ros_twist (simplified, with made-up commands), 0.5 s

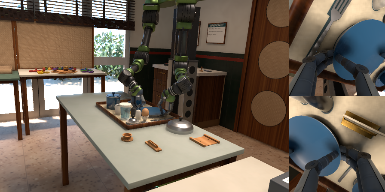R 405 223 31, -13 22 -97, 49 -83 -26, 0, tips 0 -4 143, 12 13 146, -12 12 147. L 318 370 31, 13 -22 -97, 49 -83 26, 0, tips 0 4 143, 12 -13 146, -12 -13 146. Base. Camera 1122 1476 448, -50 -84 -23, -86 50 5

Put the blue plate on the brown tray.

right_twist: {linear: {x: 0.000, y: -0.003, z: -0.001}, angular: {x: 0.00, y: 0.00, z: 0.00}}
right_gripper: {position: 0.003}
right_thumb: {thumb_x: 0.000, thumb_y: -0.008, thumb_z: 0.000}
right_index: {index_x: 0.000, index_y: 0.020, index_z: 0.006}
right_middle: {middle_x: 0.000, middle_y: 0.021, middle_z: 0.007}
left_twist: {linear: {x: -0.003, y: 0.003, z: -0.001}, angular: {x: 0.00, y: 0.00, z: 0.00}}
left_gripper: {position: 0.003}
left_thumb: {thumb_x: 0.000, thumb_y: 0.006, thumb_z: 0.001}
left_index: {index_x: 0.000, index_y: -0.019, index_z: 0.006}
left_middle: {middle_x: 0.000, middle_y: -0.016, middle_z: 0.005}
cmd_vel: {linear: {x: 0.000, y: 0.000}, angular: {z: 0.000}}
